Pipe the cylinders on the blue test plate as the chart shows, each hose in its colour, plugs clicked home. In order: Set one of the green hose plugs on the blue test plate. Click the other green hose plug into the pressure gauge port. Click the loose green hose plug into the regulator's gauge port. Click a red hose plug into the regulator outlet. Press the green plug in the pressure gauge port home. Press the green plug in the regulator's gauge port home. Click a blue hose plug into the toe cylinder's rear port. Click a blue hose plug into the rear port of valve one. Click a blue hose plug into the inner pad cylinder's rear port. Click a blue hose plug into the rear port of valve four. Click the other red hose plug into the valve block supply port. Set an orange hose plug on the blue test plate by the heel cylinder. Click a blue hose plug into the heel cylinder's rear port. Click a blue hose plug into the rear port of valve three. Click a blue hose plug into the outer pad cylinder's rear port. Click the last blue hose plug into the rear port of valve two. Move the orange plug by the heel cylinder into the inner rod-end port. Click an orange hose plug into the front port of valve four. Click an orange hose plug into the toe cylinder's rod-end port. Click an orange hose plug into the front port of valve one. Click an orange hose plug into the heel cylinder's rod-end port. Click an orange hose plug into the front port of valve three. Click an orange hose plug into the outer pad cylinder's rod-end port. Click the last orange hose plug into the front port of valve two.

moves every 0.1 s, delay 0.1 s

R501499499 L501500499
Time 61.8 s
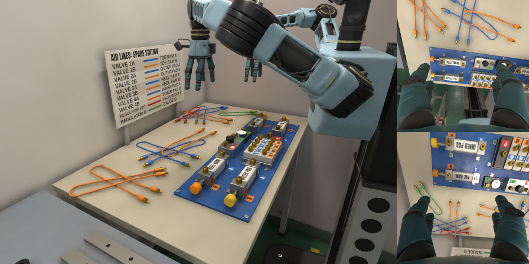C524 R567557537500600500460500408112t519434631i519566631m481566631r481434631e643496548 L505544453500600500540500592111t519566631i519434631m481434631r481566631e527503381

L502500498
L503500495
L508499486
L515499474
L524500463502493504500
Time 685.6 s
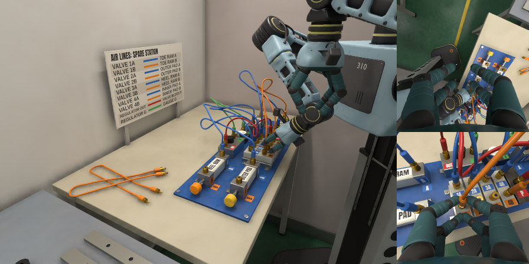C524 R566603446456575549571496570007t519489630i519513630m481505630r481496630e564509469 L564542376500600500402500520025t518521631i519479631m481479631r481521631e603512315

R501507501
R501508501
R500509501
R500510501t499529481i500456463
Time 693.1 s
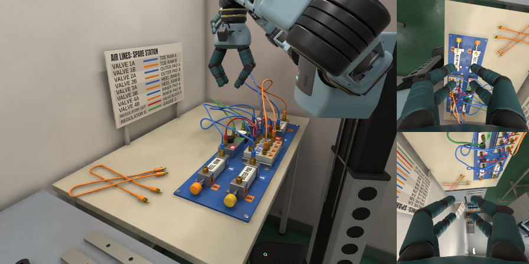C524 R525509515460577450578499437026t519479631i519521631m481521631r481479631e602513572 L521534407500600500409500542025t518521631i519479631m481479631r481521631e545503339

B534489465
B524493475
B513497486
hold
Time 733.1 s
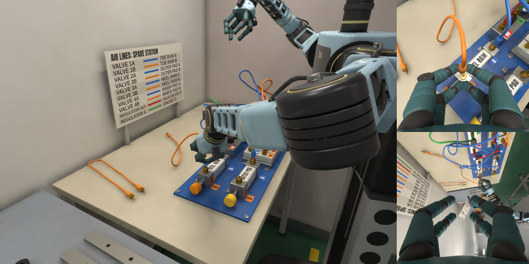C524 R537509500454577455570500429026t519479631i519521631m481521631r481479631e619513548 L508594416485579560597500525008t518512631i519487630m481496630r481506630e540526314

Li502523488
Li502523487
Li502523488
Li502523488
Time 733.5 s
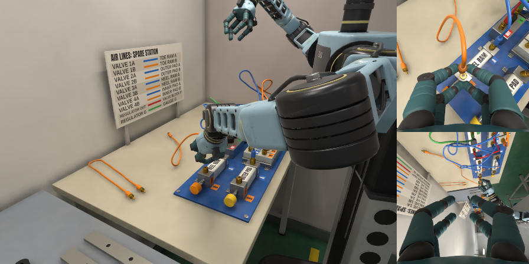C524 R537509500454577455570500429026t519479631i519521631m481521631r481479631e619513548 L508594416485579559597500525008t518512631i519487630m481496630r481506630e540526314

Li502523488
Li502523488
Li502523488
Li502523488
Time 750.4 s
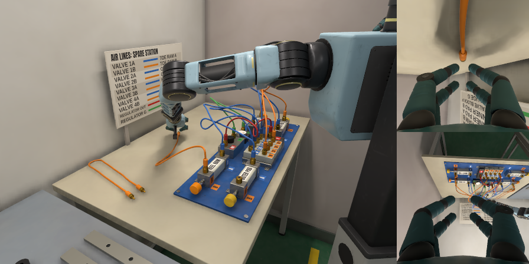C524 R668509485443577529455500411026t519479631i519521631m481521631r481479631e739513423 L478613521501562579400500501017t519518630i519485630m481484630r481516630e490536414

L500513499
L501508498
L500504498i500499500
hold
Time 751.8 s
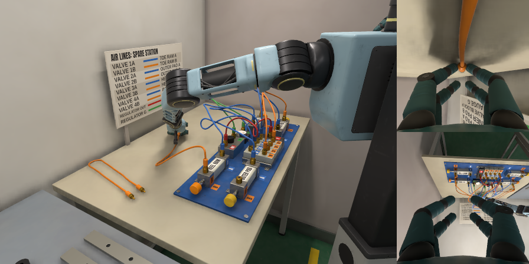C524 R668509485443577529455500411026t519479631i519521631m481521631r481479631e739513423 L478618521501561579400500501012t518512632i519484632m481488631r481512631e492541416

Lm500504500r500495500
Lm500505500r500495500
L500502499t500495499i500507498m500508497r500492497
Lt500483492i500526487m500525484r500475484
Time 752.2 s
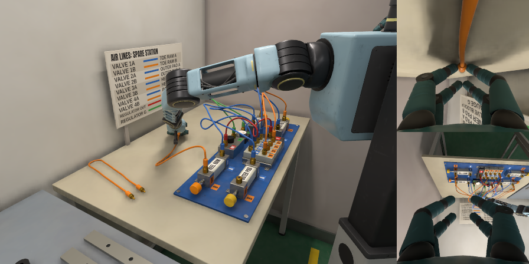C524 R668509485443577529455500411026t519479631i519521631m481521631r481479631e739513423 L478618521501561579400500501012t518513631i519484630m481492631r481507631e492542416

L500499499t501472483i500541472m500538468r500462468
L499496499t501471480i500544465m500540462r500460462
L500492499t500471481i500544465m500540463r500460462
L500489499
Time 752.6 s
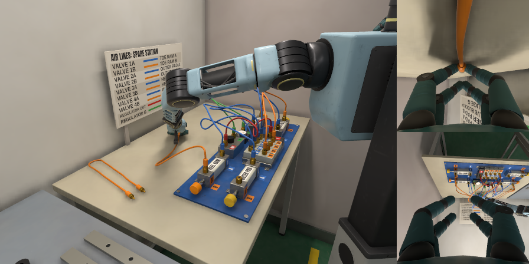C524 R668509485443577529455500411026t519479631i519521631m481521631r481479631e739513423 L478618521501562579400500501007t519509629i519486630m481495630r481505630e492541416

L500486499t500477486i500539472m500535471r500465470
L501485499t500482490i500533480m500529479r500471478
L501489499t500487494i500525487m500522486r500478486
L500493499t500488495i500523489m500520488r500480488
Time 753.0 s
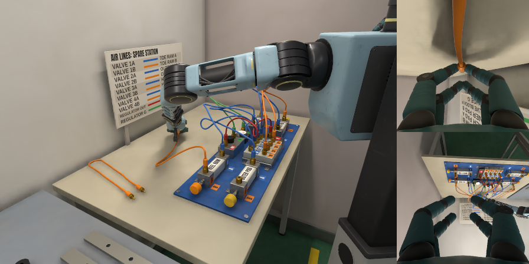C524 R668509485443577529455500411026t519479631i519521631m481521631r481479631e739513423 L478614521501562579400500501007t519509629i519486630m481495630r481505630e491538415

L500497499500501500500
hold
hold
hold
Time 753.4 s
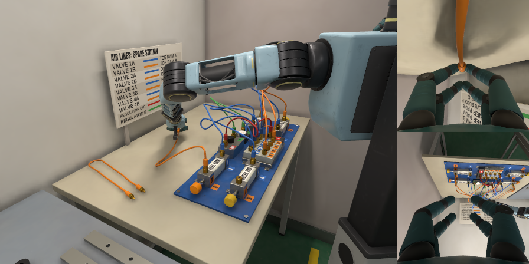C524 R668509485443577529455500411026t519479631i519521631m481521631r481479631e739513423 L478613521501562579400500502008t518510630i519486630m481495630r481505630e491537415

hold
L501496499
L501489499
L501473498497505500500
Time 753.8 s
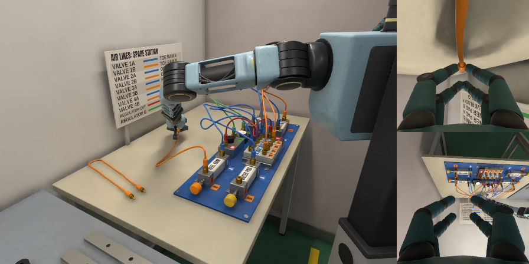C524 R668509485443577529455500411026t519479631i519521631m481521631r481479631e739513423 L478612521502562579400500502008t518510630i519486630m481495630r481505630e491537415

L501456498492511501500
L501443497484520503500t500485493i500526487m500523486r500477485
L501436496477527505500t500482491i500530483m500527482r500473481
Re499500501 L501434495473532508500t500479489i500534479m500531478r500469477e507477528
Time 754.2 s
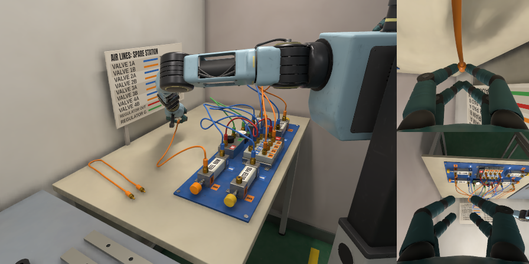C524 R668509485443577529455500411026t519479631i519521631m481521631r481479631e739513423 L479599521511569571401499516008t518510630i519486630m481495630r481505630e489530413

L503435495471536511500t500476486i500537474m500534473r500465472
L505435495472538514500t500474484i500540470m500537468r500463468
L508436493474540516500t500471481i500543465m500540463r500460463
L514439489477541518500
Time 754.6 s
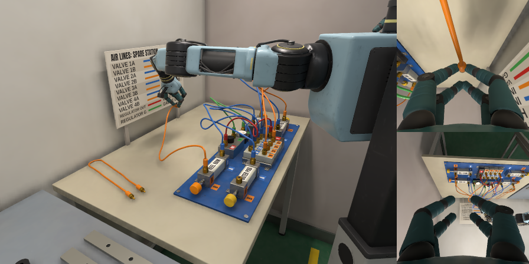C524 R668509485443577529455500411026t519479631i519521631m481521631r481479631e739513423 L479579519523589539416498554007t518510629i519487630m481495630r481505630e492523423

L520441485481543518500
L529446477486545516500
L538453470491546512500
L547465464495547508500
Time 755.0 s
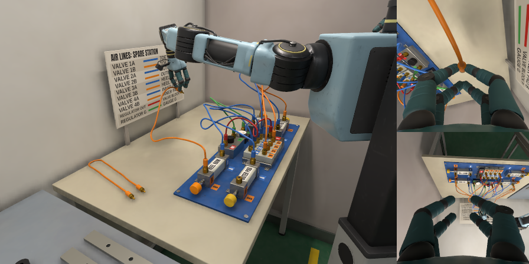C524 R668509485443577529455500411026t519479631i519521631m481521631r481479631e739513423 L486560513516598510451499587006t518510629i519487630m481496629r481505630e499514434

L553476460498548504500
L557486458499548501500
L561493457499548500500e489501476
L563497456499546500500e491501479
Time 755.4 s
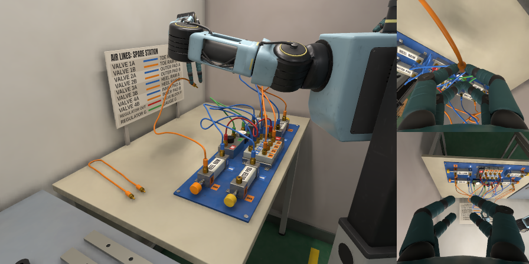C524 R668509485443577529455500411026t519479631i519521631m481521631r481479631e739513423 L503553500513599501502499600006t518510629i519487630m481496629r481505630e495511425

L565499455499544502500
L568500454501540506500
L572501453505534510500
L576503454508523515500
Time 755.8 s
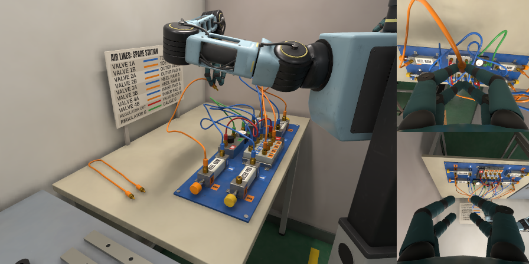C524 R668509485443577529455500411026t519479631i519521631m481521631r481479631e739513422 L524553486506600497548500588006t518510629i519487630m481496629r481505630e492512419

L580503455512512518500
L583504457514505520500e520471531
L584505459515502520500e536458548
L583509460516501520500t500473482i501543464e558449562
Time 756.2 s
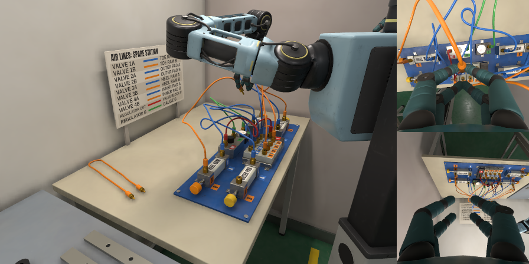C524 R668509485443577529455500411026t519479631i519521631m481521631r481479631e739513423 L550554473485598511561500580006t518510629i519487630m481496629r481505630e494508422

L581515461516500520500e583447570
L575530463516500520500e606457572
L566547467514500518500e622477565
L548567475512501515500
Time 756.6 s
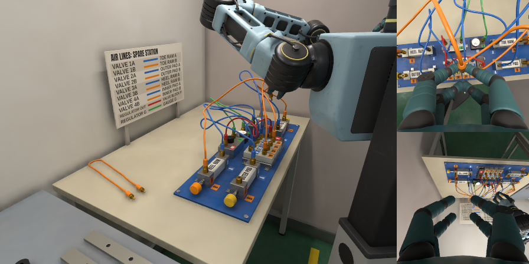C524 R668509485443577529455500411026t519479631i519521631m481521631r481479631e739513423 L575559462461588529560500580006t518509629i519487630m481496629r481505630e518491444

L528580484509501511500
L504583497
L486577508
L476555515501501499500
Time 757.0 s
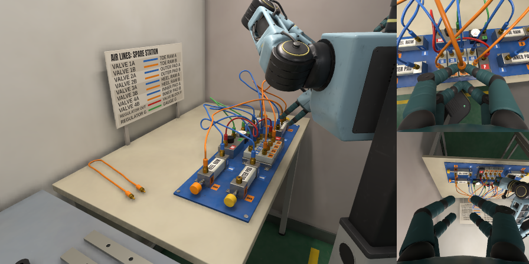C524 R669509485443577529455500411026t519479631i519521631m481521631r481479631e739513423 L584584459450578537560501580006t518509629i519487630m481496629r481505630e551495459

L474532516
L480513512
L488504507
L494501503
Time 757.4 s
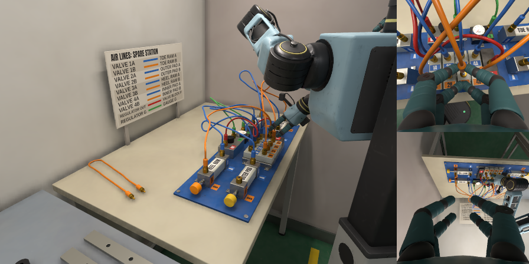C524 R668509485443577529455500411026t519479631i519521631m481521631r481479631e739513423 L576595464451579537560500580006t518509629i519487630m481496629r481505630e550501462

Lt500477488i501539471m500535471r500465471
Lt500483492i501533479m500529479r500471479
Lt500488496i501526486m500522487r500478486
Lt500489495i501524487m500520488r500479487
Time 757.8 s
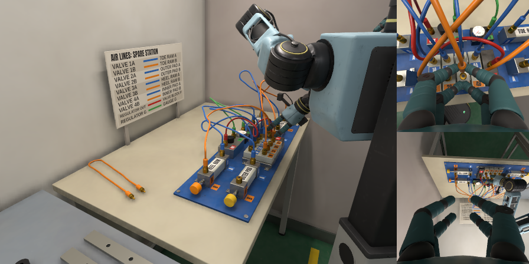C524 R668509485443577529455500411026t519479631i519521631m481521631r481479631e739513422 L575595465451579537561500580007t518510630i519487630m481495630r481505630e548501461

Lt500488495i501523488
hold
hold
L498500498
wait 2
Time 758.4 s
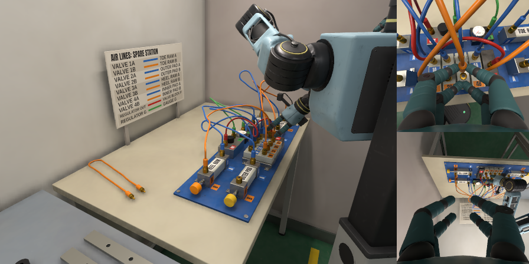C524 R668509485443577529455500411026t519479631i519521631m481521631r481479631e739513423 L575595464451579537561500579008t518511630i519487630m481495630r481505630e548501461

hold
L499500499
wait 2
L502504498501500502500
L505508497502500504500
L507511496503500505500
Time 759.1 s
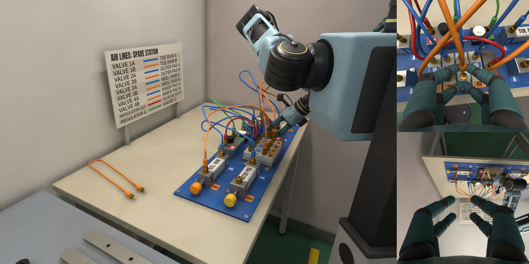C524 R668509485443577529455500411026t519479631i519521631m481521631r481479631e739513423 L575596464450578538561500579008t518511630i519487630m481495630r481505630e548502462

L508512496504500505500
L505508496
hold
L500501498
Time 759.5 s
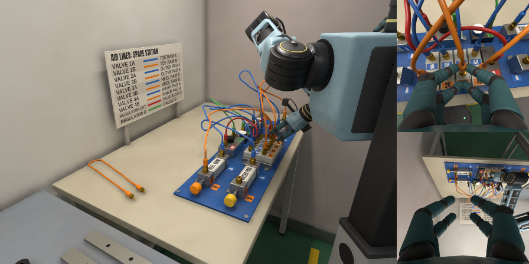C524 R669509485443577529455500411026t519479631i519521631m481521631r481479631e739513423 L578599463446574540561501580008t518511630i519487630m481495630r481505630e556506463

L499500499500500500500
hold
hold
L500499499501500499500
L500499499502500498500
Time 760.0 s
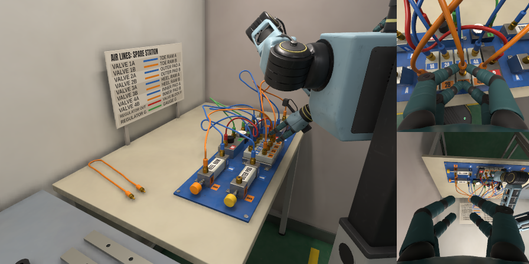C524 R668509485443577529455500411026t519479631i519521631m481521631r481479631e739513423 L578600463446574540561501580008t518511630i519487630m481495630r481505630e557506464

L499500499
L499502499
L499504499
L499505499
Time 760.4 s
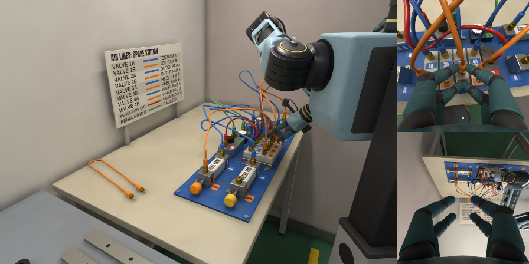C524 R668509485443577529455500411026t519479631i519521631m481521631r481479631e739513423 L578600463447574542561498580008t518511630i519487630m481495630r481505630e557506464

L499505499
L499505498
L499504498
hold
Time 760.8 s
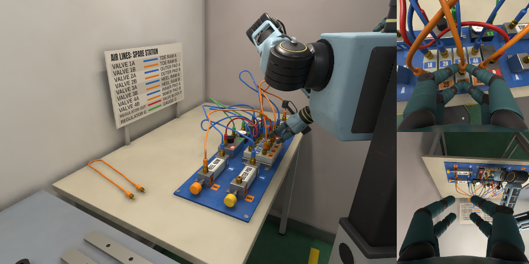C524 R668509485443577529455500411026t519479631i519521631m481521631r481479631e739513423 L578601463447574542561498580008t518511630i519487630m481495630r481505630e557507464

Lt500483492i501527484m500525483r500475483
Lt500480489i501531480m500529479r500471479
Lt500477487i501535476m500533475r500467475
Lt500475485i501538472m500536470r500464470
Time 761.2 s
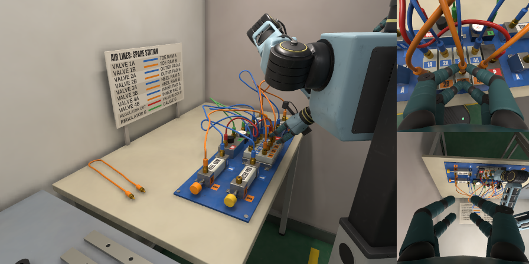C524 R668509485443577529455500411026t519479631i519521631m481521631r481479631e739513423 L578602463447574542561498579007t518511630i519487630m481495630r481505630e558508464

L499502500t500471481i501542464m500540462r500460462
L498505500m500540463
L498507500t500472482i501542464
L498508500i501542465
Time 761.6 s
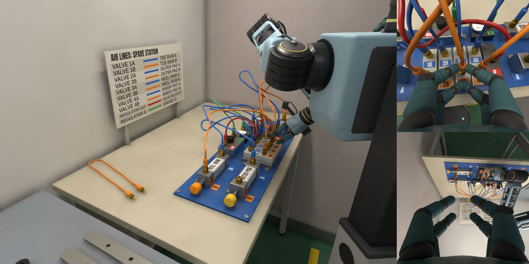C524 R668509485443577529455500411026t519479631i519521631m481521631r481479631e739513423 L578602463447574542561498580006t518510629i519488629m481496630r481505630e558508464

L498508500
L498509499
L498509499
L498510500t500471481i500542467r500460463
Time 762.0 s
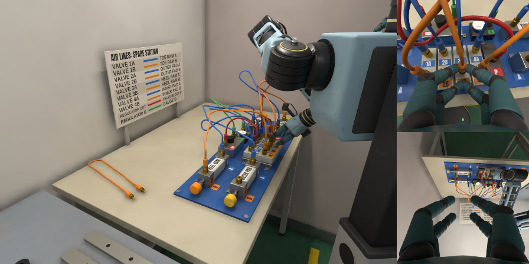C524 R669509485443577529455500411026t519479631i519521631m481521631r481479631e739513423 L578603463447573542561498580006t519510629i519488629m481496630r481505630e559509464

hold
hold
L498504500
L498501500
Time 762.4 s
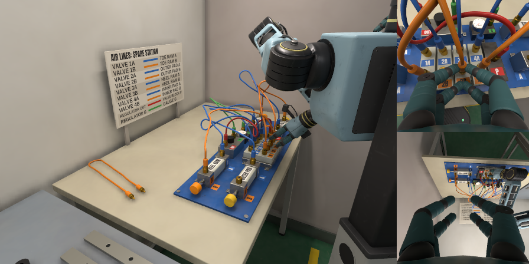C524 R668509485443577529455500411026t519479631i519521631m481521631r481479631e739513423 L578605463446573542561498580006t519510629i519488629m481496630r481505630e559510464

L498500500
hold
hold
hold
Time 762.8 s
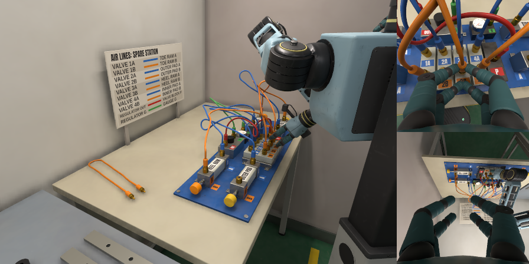C524 R668509485443577529455500411026t519479631i519521631m481521631r481479631e739513423 L578604463447574542561499580006t519510629i519488630m481496630r481505630e559510464

Lt500477486i500534477m500533474r500467474
Lt500492496i500513494m500513493r500487493
Lt500501500i500499500m500499500r500501500
Lt500503500i500497500m500497500r500503500
Lt500505500i500495500m500495500r500505500
Lt500510501i500491501m500488501r500512501
Lt500511501i500490501m500488501r500512501
